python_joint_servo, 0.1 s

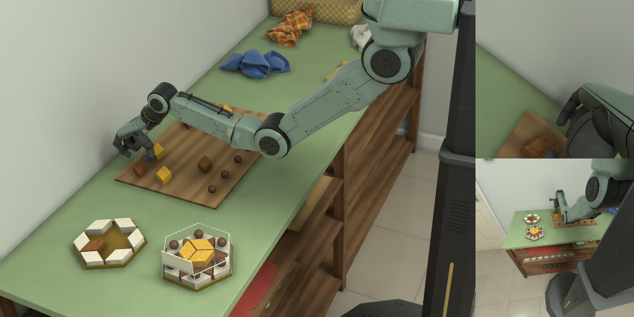R joints 0 40 66 -2 -69 3, 833 14 838, 0 0 -100, 100 -6 0, 25, tips 22 25 129, 22 87 130, 8 52 90, -13 49 80. Torso joints 582. Base. Camera -228 1336 1996, 39 -72 -58, -90 -42 -8
arm.servo_j([-0.002, 0.702, 1.145, -0.038, -1.205, 0.059])
arm.gripper.move(0.025)
arm.move_thumb(0.022, 0.025, 0.129)
arm.move_index(0.022, 0.087, 0.130)
arm.move_middle(0.008, 0.052, 0.090)
arm.move_ring(-0.013, 0.049, 0.080)
torso.move(0.582)
base.move(0.000, 0.000, 0.000)

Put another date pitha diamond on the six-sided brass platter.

arm.servo_j([-0.004, 0.699, 1.142, -0.043, -1.198, 0.066])
arm.gripper.move(0.026)
arm.move_index(0.022, 0.086, 0.130)
arm.move_ring(-0.013, 0.049, 0.079)
